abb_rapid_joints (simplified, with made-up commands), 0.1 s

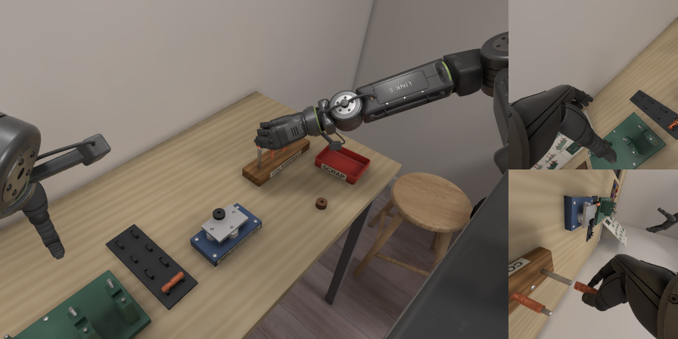R joints 110 65 -132 115 -31 -3 49, 561 -201 125, 87 5 -49, -6 100 0, 4, tips 13 27 104, 13 49 105, 6 37 58, -9 34 51, -18 34 46. L joints -15 127 31 120 98 -57 53, 474 255 298, 0 0 -100, -100 0 0, 81, tips 13 10 103, 18 -89 104, 3 -90 105, -11 -90 102, -24 -88 86. Torso joints 652. Camera 132 250 620, 51 -51 -69, -69 -72 2
T_ROB_R: MoveAbsJ [110.4,65.2,-131.7,114.7,-31.2,-2.7,49.3], v10, fine, tool0;
T_ROB_R: g_MoveTo 3.7;
T_ROB_R: Set_thumb [13.3,26.5,104.3];
T_ROB_R: Set_index [13.2,49.0,105.4];
T_ROB_R: Set_middle [5.7,36.6,57.8];
T_ROB_R: Set_ring [-8.7,34.4,51.0];
T_ROB_R: Set_little [-18.2,33.7,46.2];
T_ROB_L: MoveAbsJ [-14.5,127.0,31.0,119.8,98.2,-56.9,52.7], v10, fine, tool0;
T_ROB_L: g_MoveTo 80.6;
T_ROB_L: Set_thumb [12.6,10.3,103.3];
T_ROB_L: Set_index [17.8,-89.0,104.3];
T_ROB_L: Set_middle [3.4,-89.5,105.2];
T_ROB_L: Set_ring [-10.6,-90.1,102.1];
T_ROB_L: Set_little [-23.7,-87.9,85.7];
Set_torso [651.9];

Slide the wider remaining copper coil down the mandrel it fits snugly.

T_ROB_R: MoveAbsJ [110.6,65.1,-131.9,114.8,-31.1,-2.9,49.3], v10, fine, tool0;
T_ROB_R: g_MoveTo 0.0;
T_ROB_R: Set_thumb [13.6,30.7,103.1];
T_ROB_R: Set_index [14.3,43.7,103.6];
T_ROB_R: Set_middle [5.7,36.5,57.7];
T_ROB_R: Set_ring [-8.8,34.6,50.9];
T_ROB_R: Set_little [-17.9,33.7,46.0];
